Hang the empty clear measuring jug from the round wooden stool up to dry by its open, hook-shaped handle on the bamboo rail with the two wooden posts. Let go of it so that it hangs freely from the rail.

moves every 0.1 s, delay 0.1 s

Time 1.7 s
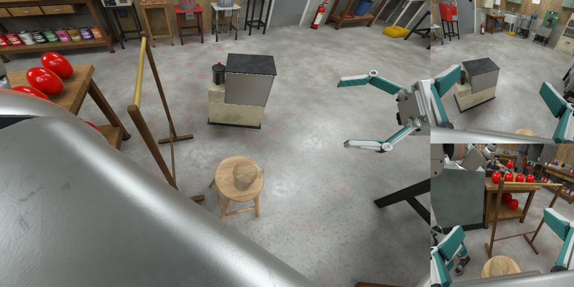C553 R574561320405524522512464592144e627587233 L444507386569524568570503428144e369568323

hold
R500496500e505491497 L499496499
R499487499501500500500e511475492 L499488498501500500500e498489497
R499476499501500499500e514458488 L498477497e496479496
R500468498e513448488 L499469497e495469495
R501466499e511446489 L499466499e494463495
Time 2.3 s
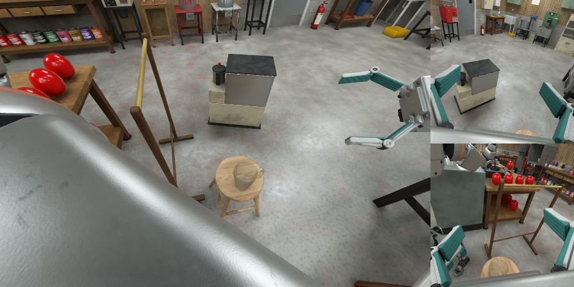C553 R575559322405524522512463592144e632581232 L445505388569523568570504428144e370567324

R501470500e507451491 L501470501e495465495
R501474501e505455492 L502473503499500500500e496468495
R501478501499500501500e503460492 L501477502e498473495
R501485501e502466493 L501484502e499480495
Re502479495 L501493502
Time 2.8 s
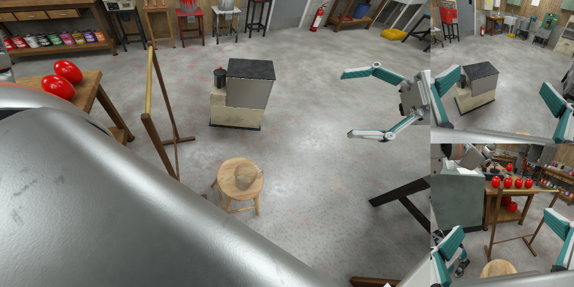C553 R578559326405524522512463592144e636576233 L448506392569523568569504428144e371567326

R500499501
hold
L500499500
hold
hold
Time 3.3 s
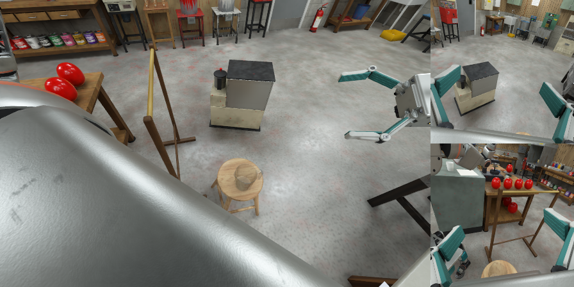C553 R578561327405524522512464592144e637573233 L449508393569523568570504428144e371567326

L504511500499503500500
L509524500498507500500
L517541499497512500500
L523553497497515500500
L530560495496517501500
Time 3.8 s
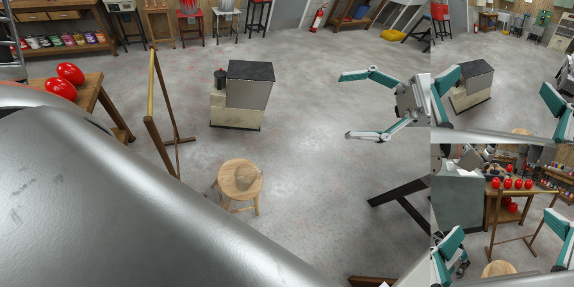C553 R578561327405524522512464592144e637573233 L452516393575525562563502423144e373572325

L536563492496518502500
L540562489496517503500
L543561487496516503500
L545558484497515504500
L547557482497514505500e511518495
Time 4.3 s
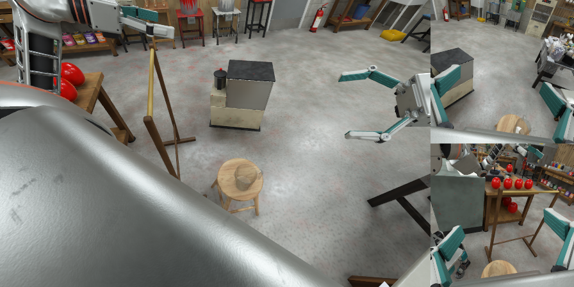C553 R578561327405524522512464592144e637573233 L469543388586531540542499409144e379588320

L548555480498512506500e510516496
L549554478498510506500e510514498
L548554476498509507500e509512498
L547554474498508507500
L545554473499506507500
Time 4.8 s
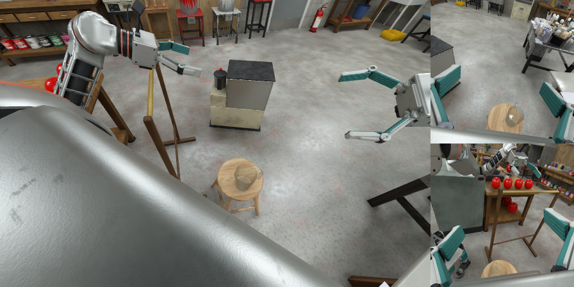C553 R578561327405524522512464592144e637573233 L486563380588538527530500404144e382593319

L543555472499505507500
L540556471499504507500
L538558471499503506500e512518491
L535560471499502506500e513521488
L532561471499501506500e513523485
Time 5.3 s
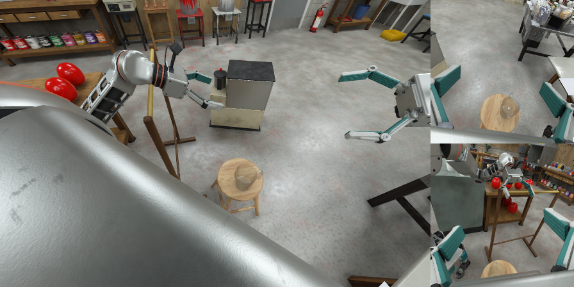C553 R578561327405524522512464592144e637573233 L503586369586547521523501403144e386598317

L528563471500501506500e512523481
L525564471500500506500
L522566472499500505500
L519568473499499505500
L516569474499499504500
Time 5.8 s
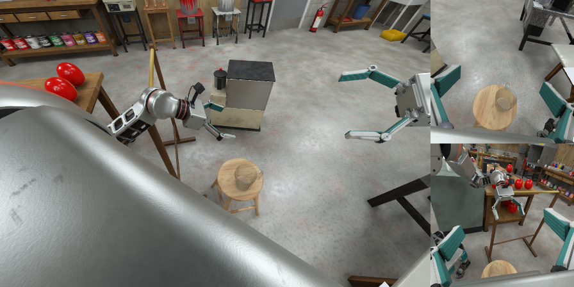C553 R578561327405524522512464592144e637573233 L514611358582553520523502403144e391607309

L514570475499499504500
L511571476499499503500e511520461
L509571477499499503500e511518460
L506572479498499503500e511516461
L505573480498498503500e511514465
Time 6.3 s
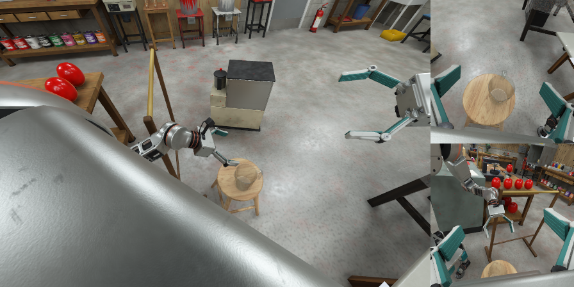C553 R578561327405524522512464592144e637573233 L519640348579557521524502403144e395616295

L504574482e511512469
L503573484e512511473
L503569488499499501500
L504564490
L504552494499499501500
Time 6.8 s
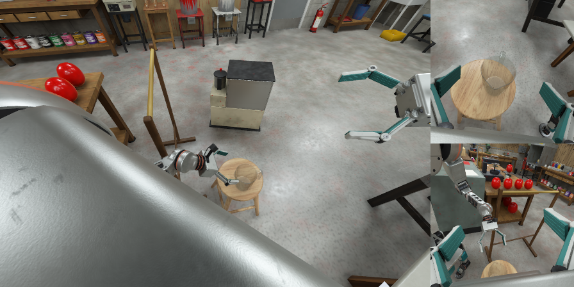C553 R578561327405524522512464592144e637573233 L521671342578559521525501403144e400622282

L505540497
L503524500
hold
hold
L500501500
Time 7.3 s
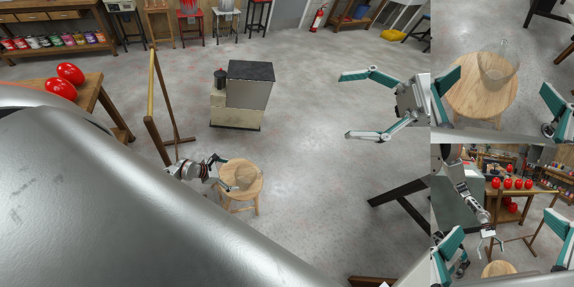C553 R578561327405524522512464592144e637573233 L522682341577560521526500403144e403623281

hold
hold
L506508504
L513518508
L522528513
L528533515
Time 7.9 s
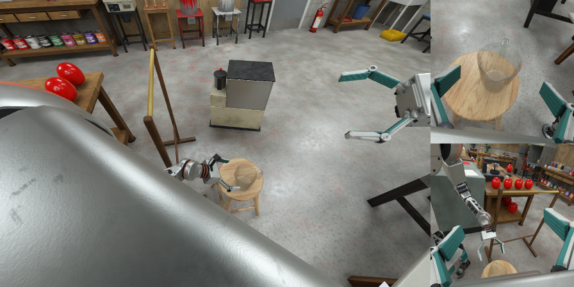C553 R578561327405524522512464592144e637573233 L524685342577560521526500403144e406624282

L532534514
L533532513
L534530511
L533527510
L529523509500499501500
